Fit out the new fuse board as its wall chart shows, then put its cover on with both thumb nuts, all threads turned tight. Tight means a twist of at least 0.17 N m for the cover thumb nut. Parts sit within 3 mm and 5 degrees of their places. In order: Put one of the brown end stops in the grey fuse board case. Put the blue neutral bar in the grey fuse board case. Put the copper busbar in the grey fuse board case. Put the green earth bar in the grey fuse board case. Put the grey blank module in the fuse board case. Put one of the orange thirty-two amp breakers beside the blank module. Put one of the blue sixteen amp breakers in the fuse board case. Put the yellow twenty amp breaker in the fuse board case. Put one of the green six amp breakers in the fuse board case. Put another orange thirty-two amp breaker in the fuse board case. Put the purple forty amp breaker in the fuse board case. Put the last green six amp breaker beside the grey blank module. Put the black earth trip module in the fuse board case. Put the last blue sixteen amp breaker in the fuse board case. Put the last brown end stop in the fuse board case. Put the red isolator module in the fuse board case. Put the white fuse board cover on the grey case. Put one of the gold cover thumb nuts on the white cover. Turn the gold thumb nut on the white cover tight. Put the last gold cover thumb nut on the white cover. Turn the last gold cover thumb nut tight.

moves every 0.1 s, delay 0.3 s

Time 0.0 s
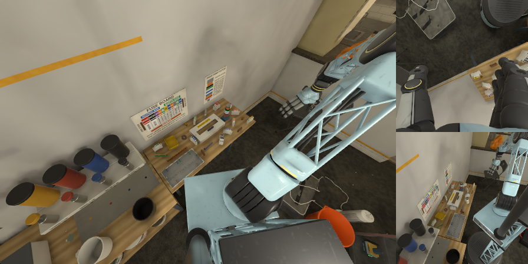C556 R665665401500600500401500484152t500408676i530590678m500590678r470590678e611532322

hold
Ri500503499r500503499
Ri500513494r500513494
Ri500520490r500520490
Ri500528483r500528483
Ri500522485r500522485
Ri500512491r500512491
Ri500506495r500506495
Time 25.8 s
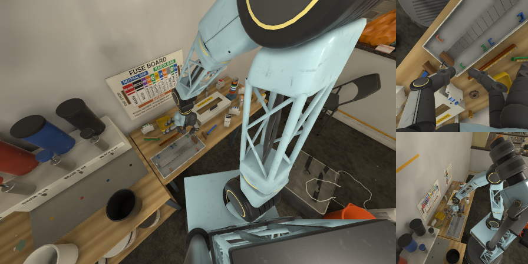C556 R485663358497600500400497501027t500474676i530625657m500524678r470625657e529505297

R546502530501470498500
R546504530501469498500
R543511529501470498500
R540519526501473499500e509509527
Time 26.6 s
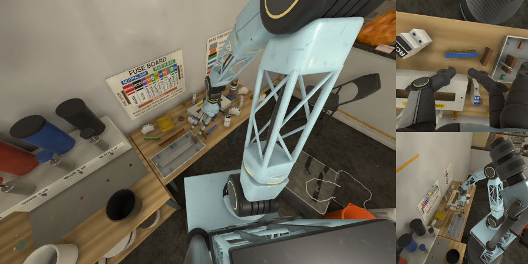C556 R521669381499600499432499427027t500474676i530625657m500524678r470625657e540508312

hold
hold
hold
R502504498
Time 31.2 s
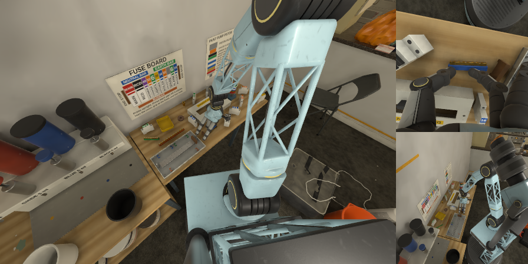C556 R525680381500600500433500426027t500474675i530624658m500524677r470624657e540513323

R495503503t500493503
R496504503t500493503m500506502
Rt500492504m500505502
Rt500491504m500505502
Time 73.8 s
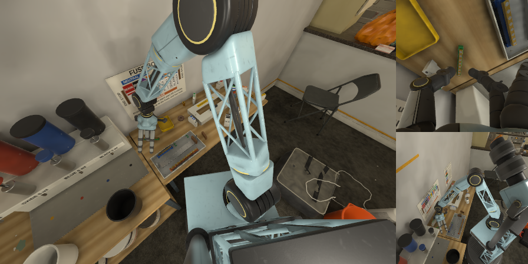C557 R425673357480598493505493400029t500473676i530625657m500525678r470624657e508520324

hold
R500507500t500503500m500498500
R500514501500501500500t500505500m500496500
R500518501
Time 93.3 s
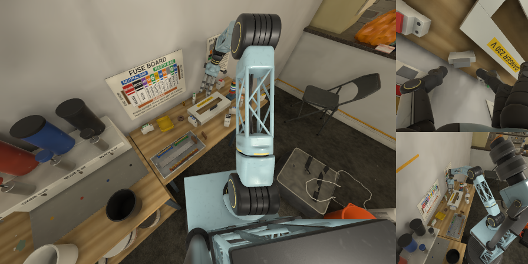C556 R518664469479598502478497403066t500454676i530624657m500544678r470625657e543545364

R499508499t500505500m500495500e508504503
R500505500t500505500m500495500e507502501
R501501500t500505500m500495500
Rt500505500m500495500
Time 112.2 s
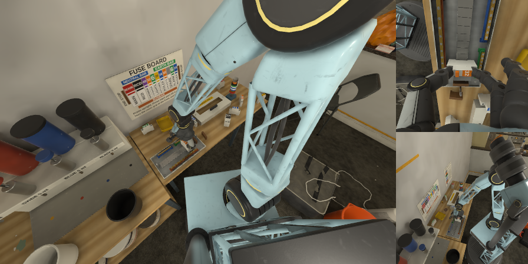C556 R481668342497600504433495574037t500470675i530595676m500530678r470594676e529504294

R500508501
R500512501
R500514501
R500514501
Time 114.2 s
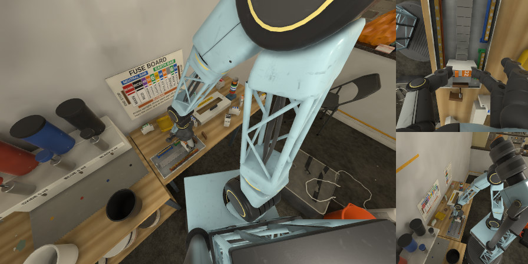C556 R481670342498600503434496575037t500469675i530595676m500529678r470594676e528504296

R500499500t500499499m500499499
R500499500t500499500i500502499m500499499r500502499
R502493501t500495500i500505498m500504499r500506498
R505485504500499500500t500489500i500517491m500509499r500518491
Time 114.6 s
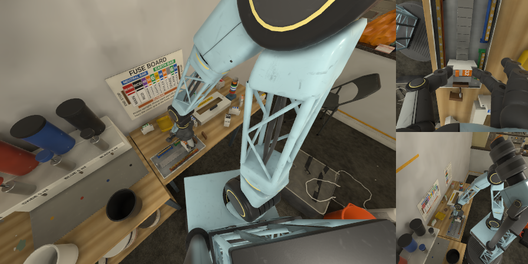C556 R481669342498600502433497574042t500467675i530595676m500533679r470594676e528504296

R519481515500496500500t500488501i500520488m500512500r500517490
R533483527500493500500t500492501i500518488m500508500r500516490
R545488538500492500500i500514490r500514490
R550494542500491500500i500509493
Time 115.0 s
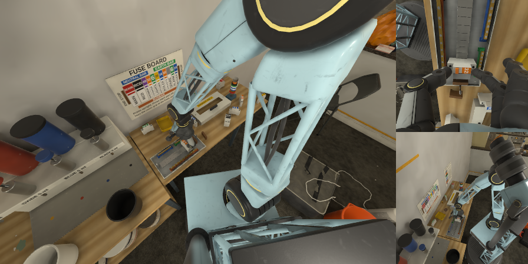C556 R482666343498600502433497574050t500463675i530601673m500536678r470601673e530503293

R553498544500490500500i500505495r500507494
R554500545500489499500
R554500545500489499500i500504496r500503498
R553500545500490499500i500505496
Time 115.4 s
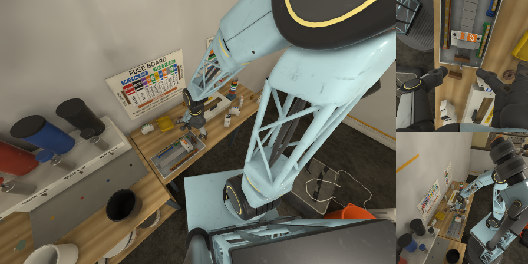C556 R498661357497600502425497566065t500455676i530623659m500544678r470620661e537503292

R554500545501490499500
R554501545501489499500i500505496
R554501544501489500500i500502498
R553501545500490500500
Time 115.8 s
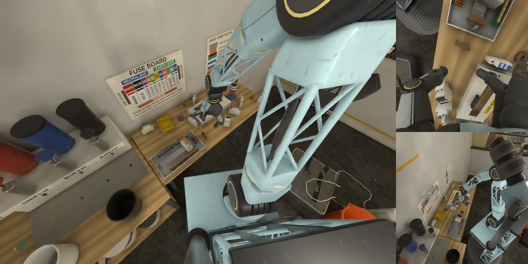C556 R520661375497600501416497554066t500455676i530621660m500544678r470625657e542505302

R552500544501490499500
R551501543501490499500i500502498
R548502540501491499500
R542504536501492499500
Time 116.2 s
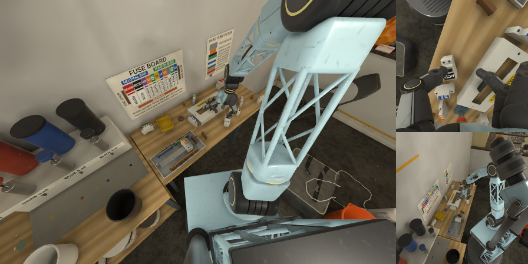C556 R542661394496600500408497540066t500455676i530623658m500544678r470625657e549509314

R529506525501494499500
R516507513
R506505505500499500500
R502502503
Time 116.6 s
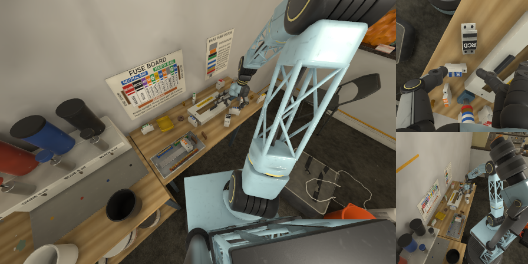C557 R562662411497600500404497527066t500455676i530623659m500544678r470625657e558515326

hold
R500501499
hold
hold
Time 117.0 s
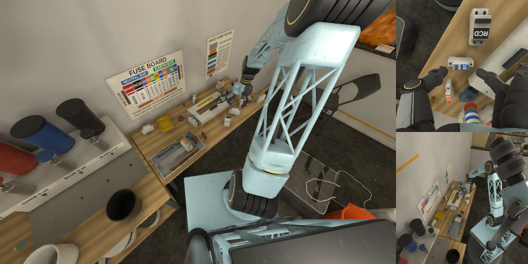C557 R567664415497600500403497524066t500455676i530623659m500544678r470625657e560517330

R500507500t500502500i500502498m500498500
R500514499t500505500m500495500
R501517499
R501514499501500499500t500505500m500495500
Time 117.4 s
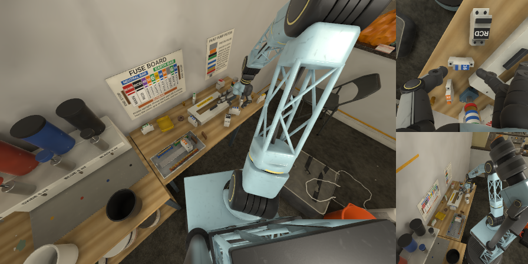C556 R567664415497600500403497524066t500455676i530623659m500544678r470625657e560517330

R500509499t500505500m500495500
R499505499t500505500m500495500
R500502500t500505500m500495500
Rt500505500m500495500
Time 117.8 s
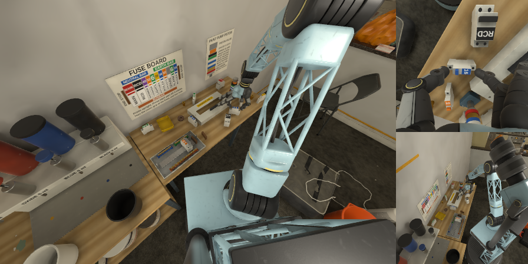C556 R567670415497600500403497525057t500459676i530622659m500539678r470625657e561519333

Rt500505500m500495500
Rt500505500m500495500
Rt500501500m500499500
Rt500514496i500501499m500479493r500497502
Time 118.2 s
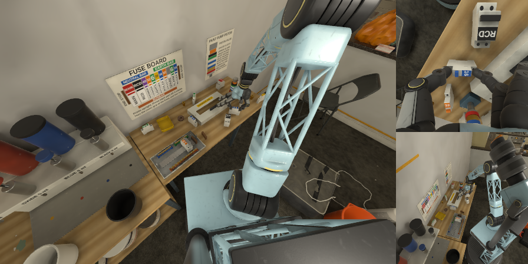C556 R567671415498600501403498524046t500464676i530622659m500533678r470625657e561519334

Rt500528489i500497502m500458481r500494505
Rt500539482i500494505m500445469r500493506
R500499500i500492506r500492506
R500492500t500538483i500494504m500445469r500492506
R500483500i500496503r500492506
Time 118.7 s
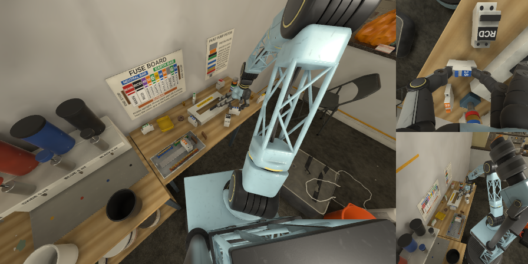C556 R567671415498600501403498524039t500468676i530620661m500530677r470622659e561519334

R500467499i500499500r500492505
R500454500i500501499r500492505
R500445500r500492505
R498444499i500495503r500492505
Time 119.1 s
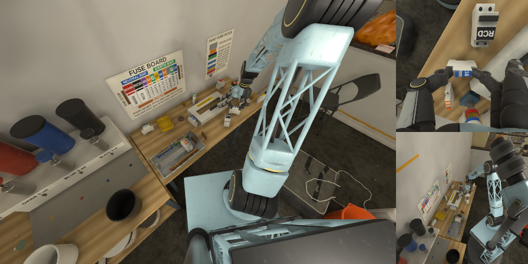C557 R567668415498600501403498524037t500469675i530607671m500530677r470613667e560518332

R490450491499502500500r500492504
R478459482499504500500
R464476470500507500500
R453491462500509500500i500498501r500497501
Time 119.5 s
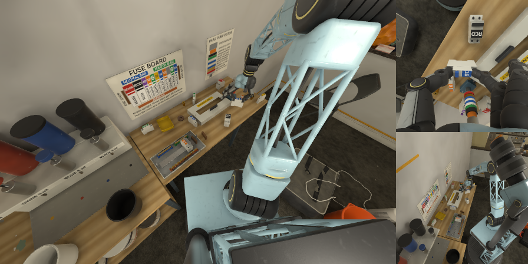C556 R567648414498600501403498524037t500469675i530607671m500530677r470603673e558512320

R449499457499510500500
R448500458499509500500
R448500457499509501500i500498501
R448499457500510501500
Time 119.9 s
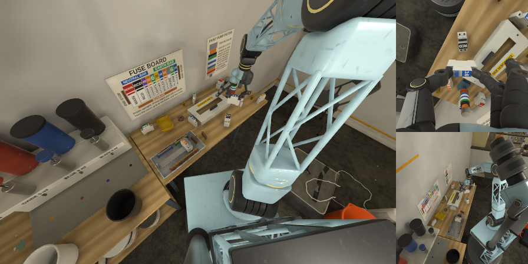C556 R553636403498600502406498533037t500469675i530603673m500530677r470597675e552505305

R449499457500510501500
R448499457499509500500
R448500457499509500500
R448500458499510501500
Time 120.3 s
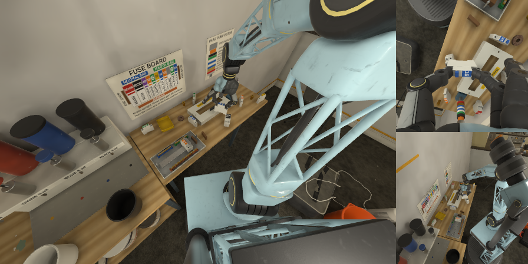C556 R532636385498600502411498546037t500469675i530600674m500530677r470595676e546502290

R448500457499510501500
R448499458499509501500
R448500458500509501500
R449500458500509501500
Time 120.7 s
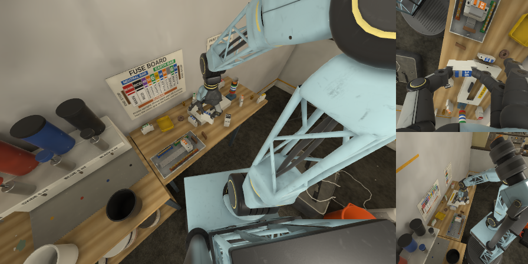C556 R511637367499600503419498558037t500469675i530600674m500530677r470595676e543500277

R450502458499509501500
R453507462499509501500
R468520475499506501500
R484532488
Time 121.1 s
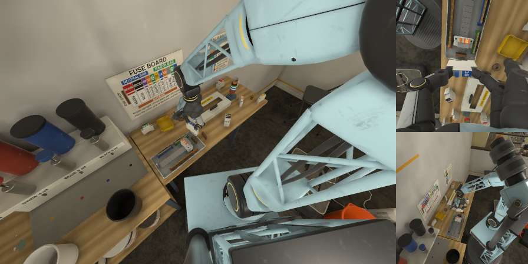C556 R490637349500600503427497569037t500469675i530600674m500530677r470595676e542500270

R495539498499501501500
R499540500
R500539500
R500537500
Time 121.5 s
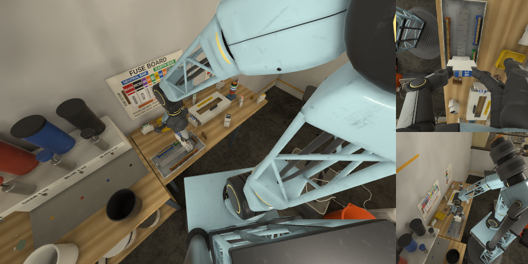C556 R476644338500600503433498575037t500469675i530600674m500530677r470595676e539500275

R500529500
R501520500
R501510500
R500504500
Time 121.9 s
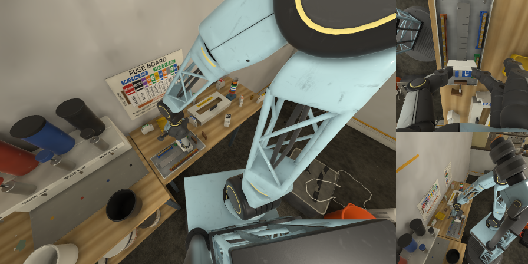C556 R475661338499600502434498575037t500469675i530600674m500530677r470595676e534502290

R500501500
hold
hold
hold
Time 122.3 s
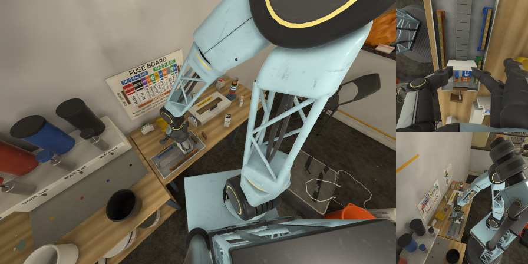C556 R476666338499600502434498575037t500469675i530600674m500530677r470595676e531504296

R504501502501500501500
R508503504
R507505503
R503505502
R500503501
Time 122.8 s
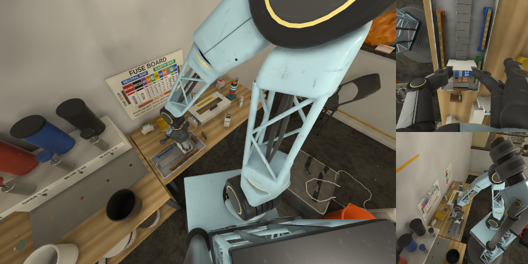C556 R476667338499600503434497575037t500469675i530600674m500530677r470595676e532504296

R500501500
R500502500
R499503501
hold
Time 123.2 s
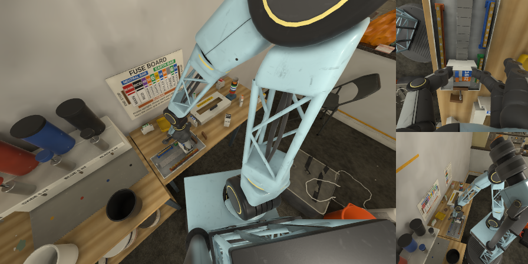C556 R478668339498600503434496575037t500469675i530600674m500530677r470595676e532504297

R499504502
R500508501
R500512501
R500514500
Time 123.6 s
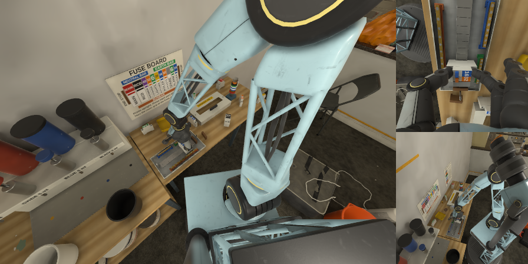C556 R478669339498600503434496575037t500469675i530600674m500530677r470595676e531504298

R500515500
hold
hold
R500507501
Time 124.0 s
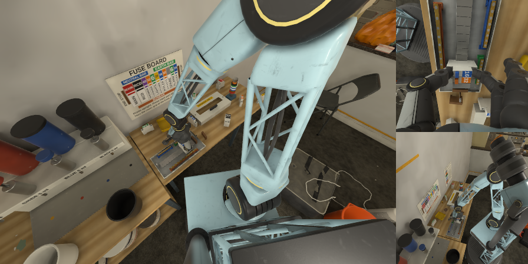C556 R477670340498600503434496575037t500470674i530600674m500530677r470595676e530505300

R500502500499500499500
R500500500
R500498499
R501497499
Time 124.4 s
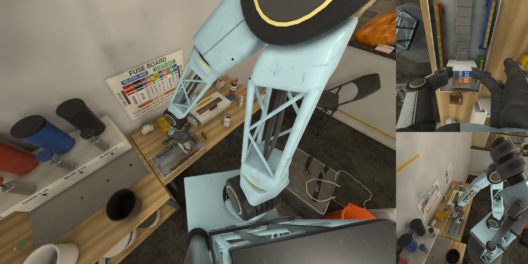C556 R477670340498600503434496575037t500469674i530600674m500530677r470595676e530505300

hold
hold
R500498500499499499500t500529489i500499500m500456480
Rt500510498m500484496
Rt500499500i500501500m500500501
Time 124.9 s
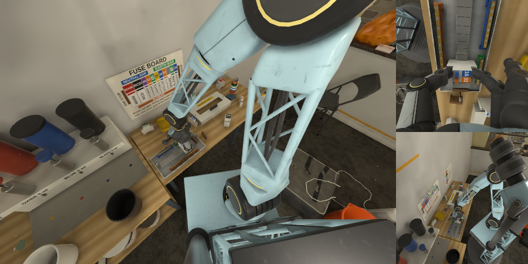C557 R478670339499600503434497575037t500469675i530600674m500530677r470595676e531505299

R501498499500500500500i500501500
Rt500500499m500500499
R501498500t500500499m500500499
R501492501500501500500t500498500m500501499
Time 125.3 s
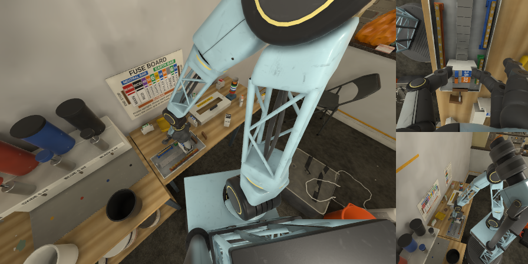C556 R477670339499600502433498575040t500467675i530600674m500531678r470595676e530505299

R505485503500502500500t500492500i500508495m500506499r500510495
R520481513500506500500t500487501i500513492m500510500r500519489
R535483526500511500500t500490501i500514491r500520488
R547488535499515500500i500513491r500518488
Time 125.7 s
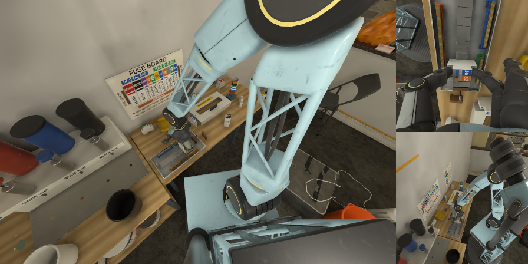C557 R478668339499600502434498575044t500466675i530600675m500533678r470595676e531504297

R552493538499516500500i500510492r500511492
R555497541500517499500i500508493r500508494
R556499542501518499500t500499500i500505496
R556501542501518499500r500503497
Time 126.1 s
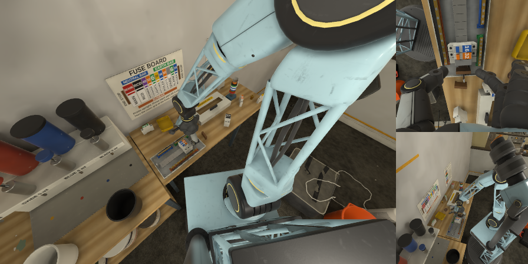C556 R490661349499600502445498583063t500456676i530615665m500542678r470616664e537502291

R556501541501518499500i500505496
R556500542500518499500i500503497
R557500542500518499500
R557501542501517499500i500502498
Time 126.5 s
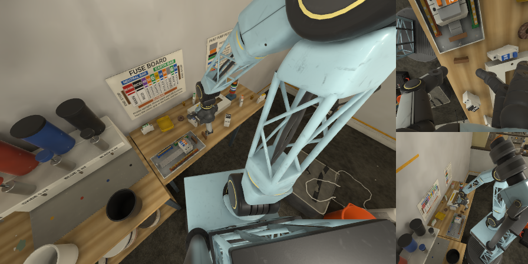C556 R513661366499600502467498594064t500455676i530622660m500543678r470624658e542503296

R556501541501517499500i500504496
R556500541501518499500
R556501542501518499500
R556501542501518499500
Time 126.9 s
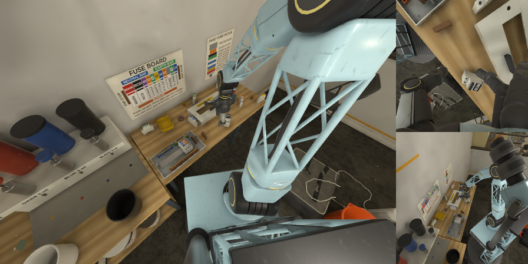C557 R536661383500600502492498600065t500455676i530622660m500543678r470624657e547505305

R556501542501518499500
R556500542501518499500e520516530
R556500541500517500500
R556500541501517500500
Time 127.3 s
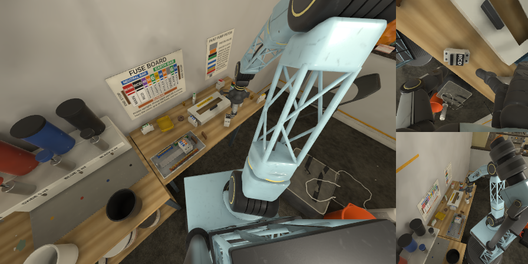C556 R559661400500600502518498598065t500455676i530622659m500543678r470624657e553510317

R556501542501517499500
R555500541501518499500
R555501541501518499500
R555501541501517499500
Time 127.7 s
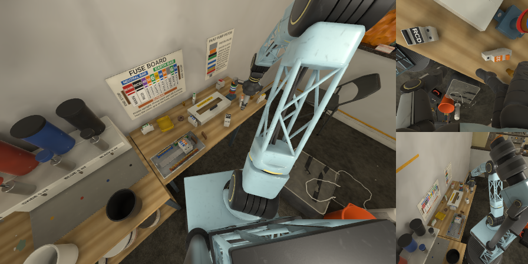C556 R582661417500600501542499591065t500455676i530622659m500543678r470624657e562517330

R554501540501516499500
R550502537501515500500
R544504532501514500500
R530506522501510499500
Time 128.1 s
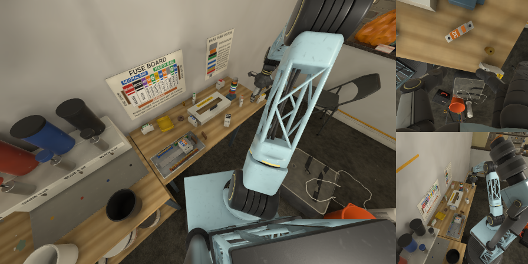C556 R605661435501600501564498577065t500455676i530622659m500543678r470624657e570528344

R517507513501505499500
R506505506501502499500
hold
R500501500
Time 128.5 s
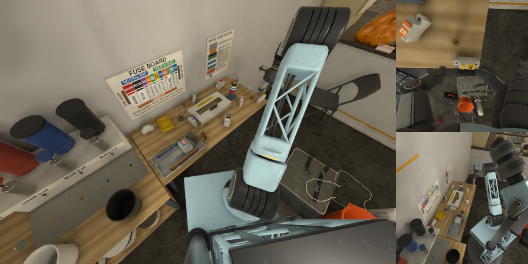C557 R623662448501600501577499563065t500455676i530622659m500543678r470624657e577540354

hold
R500500500
hold
R500501500t500502500i500503498m500499500
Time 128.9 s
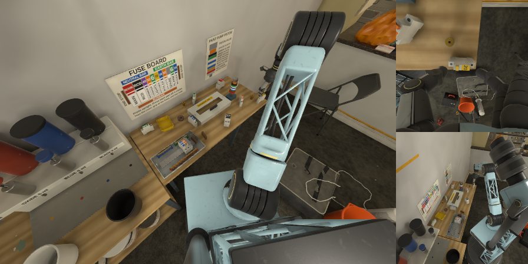C556 R625664449502600501579498562065t500455676i530622659m500543678r470624657e578542356

R500507500500501500500t500505500m500496500
R500513499
R500516499t500505500m500496500
R500514499t500505500m500496500
R501509500t500505500m500496500
